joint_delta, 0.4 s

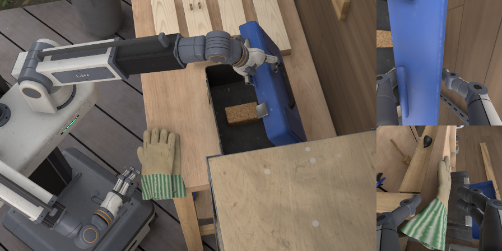R joints -8 58 20 81 -81 -121, 401 119 900, -8 97 -21, -2 21 98, 60, tips 0 -39 145, 12 38 146, -12 38 146. L joints 26 110 164 -17 -75 -159, 636 536 1194, 38 50 -77, 54 56 63, 32, tips 0 8 144, 12 -42 146, -12 -42 146. Torso joints 673. Camera 1050 -245 2496, -34 34 -88, 80 59 -8

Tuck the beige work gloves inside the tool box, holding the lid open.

R500500500500500500501t500500500i500500500m500500500 L511494531512494489477t500492498i500506500m500507500
